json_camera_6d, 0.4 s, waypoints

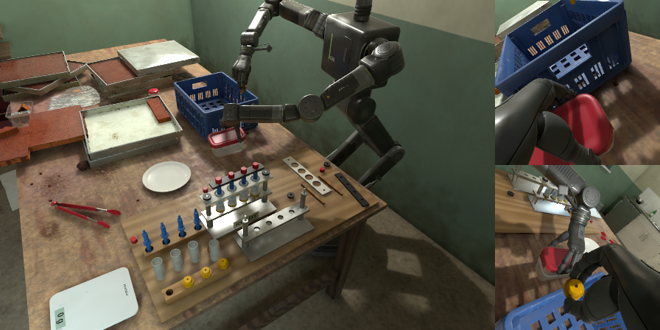R -18 -372 1498, -6 87 48, -30 44 -84, 28, tips 15 25 124, 24 68 125, 7 69 125, -10 42 58, -22 41 53. L -54 -147 1458, 16 65 74, 37 66 -66, 93, tips 16 7 125, 21 -103 125, 4 -101 126, -13 -101 123, -27 -98 106. Base. Camera 886, 1 -78 -62
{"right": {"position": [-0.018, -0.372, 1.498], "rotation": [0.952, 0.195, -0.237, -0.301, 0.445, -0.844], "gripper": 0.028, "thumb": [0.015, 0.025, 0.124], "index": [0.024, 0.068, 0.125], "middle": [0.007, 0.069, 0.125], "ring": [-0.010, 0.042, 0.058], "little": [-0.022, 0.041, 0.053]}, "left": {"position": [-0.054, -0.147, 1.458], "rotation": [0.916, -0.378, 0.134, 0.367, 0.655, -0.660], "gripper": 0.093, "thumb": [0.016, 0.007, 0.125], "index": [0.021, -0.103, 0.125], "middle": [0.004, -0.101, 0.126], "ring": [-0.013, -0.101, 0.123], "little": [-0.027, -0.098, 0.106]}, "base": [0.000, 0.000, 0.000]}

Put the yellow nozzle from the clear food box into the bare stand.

{"right": {"position": [-0.018, -0.372, 1.498], "rotation": [0.952, 0.194, -0.237, -0.301, 0.444, -0.844], "gripper": 0.012, "thumb": [0.016, 0.039, 0.121], "index": [0.023, 0.061, 0.124], "middle": [0.006, 0.063, 0.123], "ring": [-0.010, 0.043, 0.057], "little": [-0.021, 0.041, 0.052]}, "left": {"position": [-0.053, -0.142, 1.467], "rotation": [0.917, -0.383, 0.112, 0.362, 0.681, -0.637], "gripper": 0.078, "thumb": [0.016, -0.038, 0.125], "index": [0.020, -0.077, 0.129], "middle": [0.004, -0.088, 0.126], "ring": [-0.013, -0.093, 0.124], "little": [-0.027, -0.098, 0.106]}, "base": [0.000, 0.000, 0.000]}
